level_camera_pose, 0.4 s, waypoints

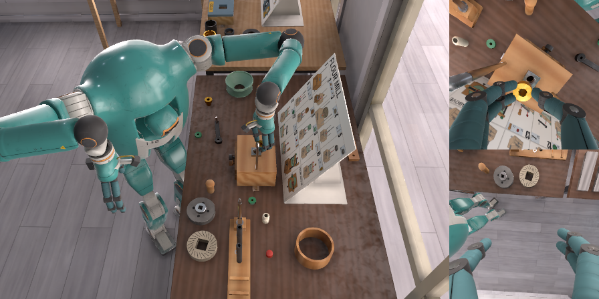R -311 874 564, 2 100 1, 9 1 -100, 107, tips 0 -63 145, 12 62 147, -12 62 146. L 86 1053 854, -6 100 0, -48 -3 88, 22, tips 0 19 144, 12 -19 146, -12 -20 146. Base. Camera 1221, -3 79 62, 100 3 0
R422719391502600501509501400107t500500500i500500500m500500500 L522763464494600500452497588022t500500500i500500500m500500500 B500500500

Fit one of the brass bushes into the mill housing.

R422719391501600500509500400108 L521766465496600498452499588007t500479491i500515494m500516494
